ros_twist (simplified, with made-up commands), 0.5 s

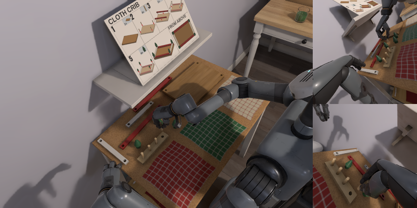R 546 172 122, 5 3 -100, 91 40 5, 0, tips 17 37 123, 24 52 124, 6 55 124, -13 42 57. L 483 487 147, 20 -16 -97, -78 57 -26, 96, tips 17 13 122, 29 -106 123, 6 -107 125, -18 -107 121. Base. Camera 65 584 1058, 49 -41 -77, -72 -69 -9

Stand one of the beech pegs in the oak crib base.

right_twist: {linear: {x: 0.004, y: -0.028, z: 0.000}, angular: {x: 0.00, y: 0.00, z: -0.02}}
right_gripper: {position: 0.000}
right_thumb: {thumb_x: 0.000, thumb_y: 0.000, thumb_z: 0.000}
right_index: {index_x: 0.000, index_y: 0.000, index_z: 0.000}
right_middle: {middle_x: 0.000, middle_y: 0.000, middle_z: 0.000}
right_ring: {ring_x: 0.000, ring_y: 0.000, ring_z: 0.000}
left_twist: {linear: {x: 0.000, y: 0.000, z: 0.000}, angular: {x: 0.00, y: 0.00, z: 0.00}}
left_gripper: {position: 0.096}
left_thumb: {thumb_x: 0.000, thumb_y: 0.000, thumb_z: 0.000}
left_index: {index_x: 0.000, index_y: 0.000, index_z: 0.000}
left_middle: {middle_x: 0.000, middle_y: 0.000, middle_z: 0.000}
left_ring: {ring_x: 0.000, ring_y: 0.000, ring_z: 0.000}
cmd_vel: {linear: {x: 0.000, y: 0.000}, angular: {z: 0.000}}
